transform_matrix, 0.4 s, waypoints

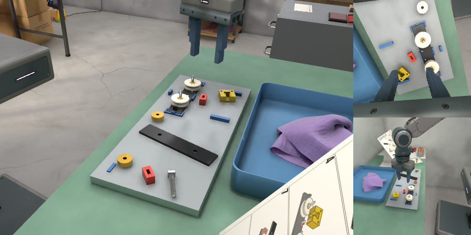R 575 274 134, 0 0 -100, -99 10 0, 47. Camera 844 -314 394, -41 73 -55, 86 51 3
matrix: -0.102 -0.995 0.000 0.575 -0.995 0.102 0.003 0.274 -0.003 0.000 -1.000 0.134; gripper: 0.047

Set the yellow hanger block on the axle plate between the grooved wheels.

matrix: -0.766 -0.643 -0.002 0.608 -0.643 0.766 0.003 0.314 -0.001 0.003 -1.000 0.090
